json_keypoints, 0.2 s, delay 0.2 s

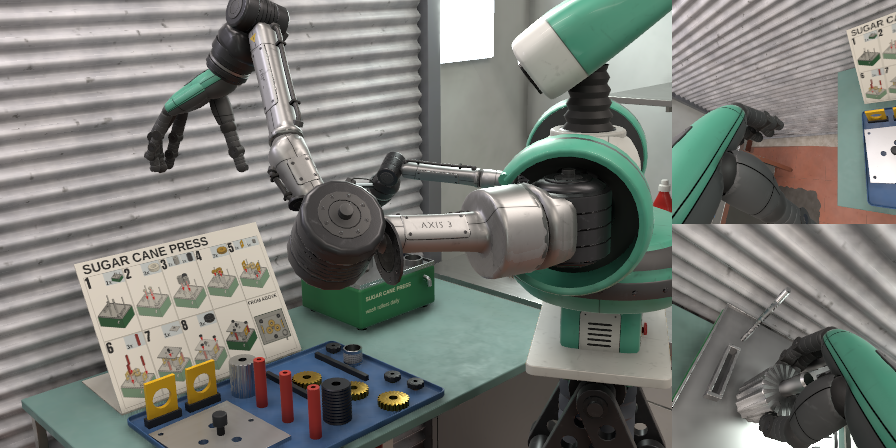R 526 -567 178, 1 0 -100, 78 -63 1, 46, tips 16 14 125, 24 76 126, 6 75 126, -10 43 56, -22 42 51. L 505 207 526, 0 0 -100, -100 0 0, 96, tips 15 12 123, 21 -106 124, 4 -106 125, -13 -107 122, -28 -104 102. Base. Camera -48 1209 739, 33 -91 -26, -94 -33 -4
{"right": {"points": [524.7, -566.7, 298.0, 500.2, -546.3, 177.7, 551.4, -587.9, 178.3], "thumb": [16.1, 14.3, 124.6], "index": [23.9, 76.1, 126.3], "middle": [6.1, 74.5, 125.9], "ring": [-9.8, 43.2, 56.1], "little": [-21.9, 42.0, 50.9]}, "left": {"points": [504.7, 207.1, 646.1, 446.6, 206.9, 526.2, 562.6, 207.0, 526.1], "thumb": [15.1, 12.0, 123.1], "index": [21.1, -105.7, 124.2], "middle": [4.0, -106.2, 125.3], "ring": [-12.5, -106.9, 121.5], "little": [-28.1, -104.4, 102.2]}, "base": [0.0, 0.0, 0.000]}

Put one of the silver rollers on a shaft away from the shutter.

{"right": {"points": [525.1, -566.1, 297.4, 497.4, -543.1, 177.2, 554.4, -589.3, 177.7], "thumb": [15.9, 9.0, 124.1], "index": [23.4, 82.0, 125.5], "middle": [6.1, 80.7, 125.4], "ring": [-9.9, 42.3, 57.5], "little": [-21.2, 41.2, 51.6]}, "left": {"points": [504.8, 207.8, 646.0, 446.6, 207.5, 526.1, 562.6, 207.6, 525.9]}, "base": [0.0, 0.1, 0.000]}
